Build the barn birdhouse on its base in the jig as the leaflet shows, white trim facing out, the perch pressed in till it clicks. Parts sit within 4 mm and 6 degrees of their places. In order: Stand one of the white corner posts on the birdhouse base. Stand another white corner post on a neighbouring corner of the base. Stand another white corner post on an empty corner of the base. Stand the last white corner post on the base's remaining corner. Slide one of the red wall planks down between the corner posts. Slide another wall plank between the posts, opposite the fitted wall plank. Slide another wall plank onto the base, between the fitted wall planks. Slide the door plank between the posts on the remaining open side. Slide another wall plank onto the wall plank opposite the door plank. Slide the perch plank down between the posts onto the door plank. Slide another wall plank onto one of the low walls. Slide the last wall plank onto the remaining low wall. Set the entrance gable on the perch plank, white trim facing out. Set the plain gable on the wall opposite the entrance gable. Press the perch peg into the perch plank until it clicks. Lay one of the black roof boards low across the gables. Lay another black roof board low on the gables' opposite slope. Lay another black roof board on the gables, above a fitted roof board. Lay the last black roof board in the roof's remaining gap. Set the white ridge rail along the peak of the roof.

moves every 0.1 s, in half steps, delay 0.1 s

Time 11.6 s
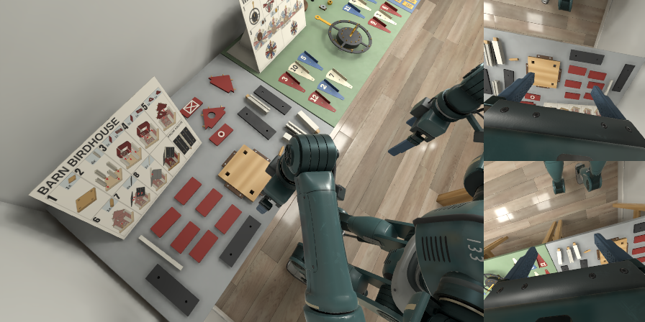C567 R622631323500600500435500424110e683588364 L533635285501600500435500424110e543590212

hold
B504500499
B514499495
B527498490
B540497485
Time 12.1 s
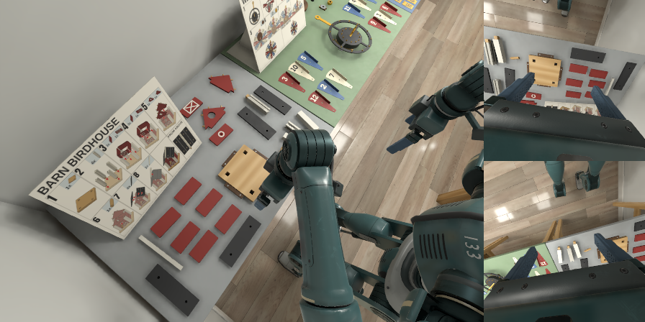C567 R620630325500600500434500425110e682588366 L531634289500600500434500425110e541590214

B550495482
B556495479
B559495478
B560495478
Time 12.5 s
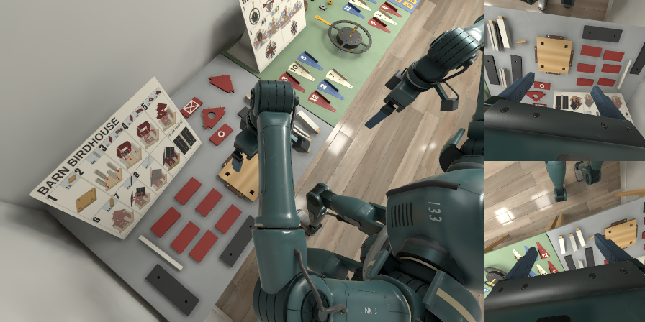C567 R609631344500600500430500429110e674588379 L518635313501600500430500429110e526590236

B557494479
B551495481
B542496484
B530498489
